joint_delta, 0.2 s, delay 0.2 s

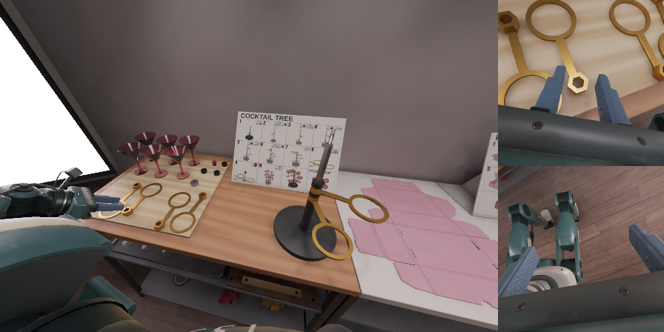R joints 145 72 -97 139 -43 106 -107, 215 -250 306, 0 0 -100, 0 -100 0, 110. L joints 80 121 -109 92 -29 41 -85, 276 616 69, 71 -21 -67, -28 -96 -1, 37. Torso joints 331. Base. Head 25 34. Camera 109 38 497, 75 35 -56, 43 -90 0

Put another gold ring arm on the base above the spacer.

L551464412472530467450463 B500500500
